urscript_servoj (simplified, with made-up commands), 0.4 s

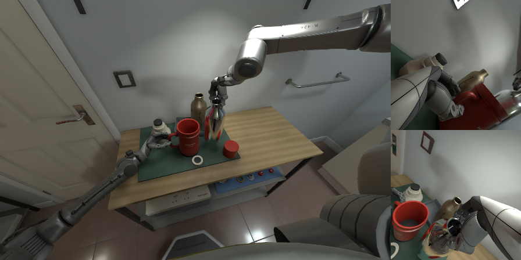R joints 106 76 -99 111 -99 51 -128, 598 -207 1165, 0 0 -100, 98 21 0, 40, tips 14 22 134, 25 78 136, 6 77 135, -11 71 131. L joints 20 39 -45 108 78 -2 54, 601 36 965, 1 -100 0, -100 -1 0, 30, tips 15 -28 134, 25 -73 135, 7 -74 135, -11 -74 131. Torso joints 798. Base. Head -11 46. Camera 135 -16 1497, 68 -14 -72, -19 -98 0
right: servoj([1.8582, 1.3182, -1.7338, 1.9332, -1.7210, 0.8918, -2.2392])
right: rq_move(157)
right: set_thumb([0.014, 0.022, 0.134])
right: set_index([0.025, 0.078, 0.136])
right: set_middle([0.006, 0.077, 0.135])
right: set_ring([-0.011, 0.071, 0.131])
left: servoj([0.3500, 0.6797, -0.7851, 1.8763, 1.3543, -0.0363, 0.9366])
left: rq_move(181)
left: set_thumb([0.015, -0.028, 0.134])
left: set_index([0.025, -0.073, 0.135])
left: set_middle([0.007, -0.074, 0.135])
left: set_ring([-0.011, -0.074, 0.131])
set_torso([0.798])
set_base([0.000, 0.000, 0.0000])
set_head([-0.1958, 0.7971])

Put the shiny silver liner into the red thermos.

right: servoj([1.9891, 1.3452, -1.6840, 1.8467, -1.5170, 1.0207, -2.3974])
right: rq_move(193)
right: set_thumb([0.017, 0.053, 0.125])
right: set_index([0.023, 0.057, 0.130])
right: set_middle([0.006, 0.068, 0.132])
left: servoj([0.3526, 0.6824, -0.7897, 1.8753, 1.3586, -0.0316, 0.9348])
left: set_thumb([0.014, -0.027, 0.134])
left: set_index([0.025, -0.074, 0.135])
left: set_middle([0.007, -0.073, 0.135])
left: set_ring([-0.011, -0.075, 0.131])
set_base([0.000, 0.000, -0.0002])
set_head([-0.1950, 0.7959])
